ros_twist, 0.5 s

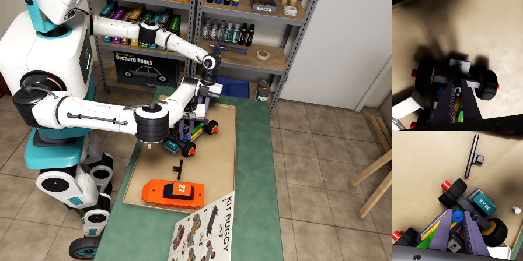R 485 -87 69, 0 0 -100, -99 15 0, 23. L 572 33 64, -11 -23 -97, 90 -43 0, 14. Base. Camera 334 -836 901, 17 67 -72, 98 -15 9

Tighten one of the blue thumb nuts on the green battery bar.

right_twist: {linear: {x: -0.001, y: 0.001, z: 0.000}, angular: {x: 0.00, y: 0.00, z: -0.01}}
right_gripper: {position: 0.038}
left_twist: {linear: {x: 0.001, y: 0.000, z: 0.000}, angular: {x: 0.00, y: 0.00, z: 0.00}}
left_gripper: {position: 0.029}
cmd_vel: {linear: {x: 0.000, y: 0.000}, angular: {z: 0.000}}
